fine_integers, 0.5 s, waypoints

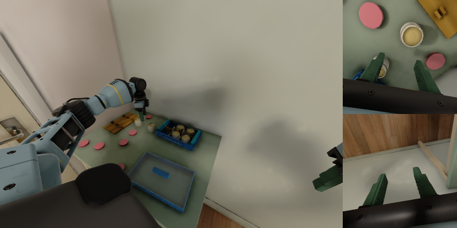R 496 -128 543, 14 4 -99, -24 97 0, 50. L 518 591 404, 1 -1 -100, 75 66 0, 57. Base. Head 41 32. Camera 181 59 802, 64 56 -53, 66 -75 0
49622,-12762,54262,-3680,29779,291,4976,51840,59070,40414,12871,28486,-129,5733,0,0,0,7201,5604

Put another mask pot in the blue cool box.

49606,-12751,54239,-3680,29783,285,4976,50089,63565,40341,12806,28732,24,5733,14,3,-3,7213,5601
